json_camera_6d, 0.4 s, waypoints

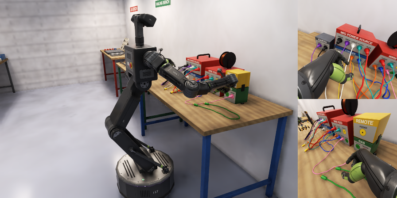R 494 -53 1599, -49 57 66, 64 -28 72, 19, tips 15 23 124, 15 70 125, 6 43 74, -10 40 66, -21 39 59. L 239 -320 2123, 65 72 -24, -61 30 -73, 18, tips 15 -23 124, 15 -70 126, 6 -43 74, -10 -40 66, -21 -39 60. Base. Camera 1457, -5 -94 -34
{"right": {"position": [0.494, -0.053, 1.599], "rotation": [-0.597, -0.769, 0.227, 0.637, -0.284, 0.716], "gripper": 0.019, "thumb": [0.015, 0.023, 0.124], "index": [0.015, 0.070, 0.125], "middle": [0.006, 0.043, 0.074], "ring": [-0.010, 0.040, 0.066], "little": [-0.021, 0.039, 0.059]}, "left": {"position": [0.239, -0.320, 2.123], "rotation": [0.453, -0.624, -0.637, -0.610, 0.303, -0.732], "gripper": 0.018, "thumb": [0.015, -0.023, 0.124], "index": [0.015, -0.070, 0.126], "middle": [0.006, -0.043, 0.074], "ring": [-0.010, -0.040, 0.066], "little": [-0.021, -0.039, 0.060]}, "base": [0.000, 0.000, 0.000]}

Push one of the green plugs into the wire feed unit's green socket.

{"right": {"position": [0.494, -0.053, 1.598], "rotation": [-0.597, -0.770, 0.226, 0.638, -0.285, 0.716], "gripper": 0.019, "thumb": [0.015, 0.023, 0.124], "index": [0.015, 0.070, 0.125], "middle": [0.006, 0.043, 0.074], "ring": [-0.010, 0.040, 0.066], "little": [-0.021, 0.039, 0.059]}, "left": {"position": [0.238, -0.320, 2.122], "rotation": [0.454, -0.623, -0.637, -0.610, 0.304, -0.732], "gripper": 0.018, "thumb": [0.015, -0.023, 0.125], "index": [0.015, -0.070, 0.126], "middle": [0.006, -0.043, 0.073], "ring": [-0.010, -0.040, 0.066], "little": [-0.021, -0.039, 0.060]}, "base": [0.013, 0.041, 0.014]}
